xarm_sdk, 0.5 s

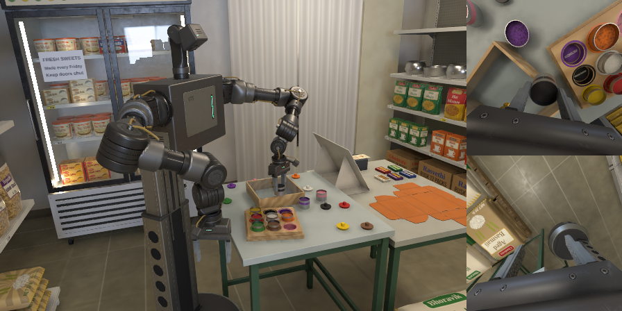R 401 -380 177, 0 0 -100, -93 -37 0, 80. L 332 310 113, 0 0 -100, -26 -97 0, 51. Camera 913 -1105 786, -48 82 -31, 87 49 -5
right.set_servo_cartesian([400.8, -380.1, 176.7, -180.0, 0.0, -68.4])
right.set_gripper_position(620)
left.set_servo_cartesian([332.0, 310.0, 112.8, -179.8, -0.2, -15.2])
left.set_gripper_position(393)

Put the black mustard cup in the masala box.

right.set_servo_cartesian([400.6, -380.6, 176.4, -179.9, 0.1, -68.4])
left.set_servo_cartesian([330.6, 204.3, 105.1, -179.8, -0.1, -15.2])
left.set_gripper_position(318)
